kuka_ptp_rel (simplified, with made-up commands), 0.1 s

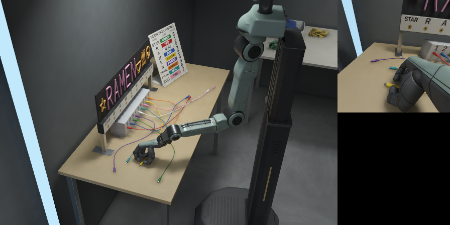R joints -25 0 90 -18 -45 67, 593 220 855, 23 43 -87, 91 -42 3, 6, tips 23 38 129, 24 75 131, 8 53 89, -14 48 79. Torso joints 774. Base. Camera 230 1709 2305, 11 -80 -59, -99 -14 0

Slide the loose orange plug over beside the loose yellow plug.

PTP_REL {A1 0.75, A2 -0.81, A3 2.17, A4 1.07, A5 -1.09, A6 -1.53}
GRIP(6.3)
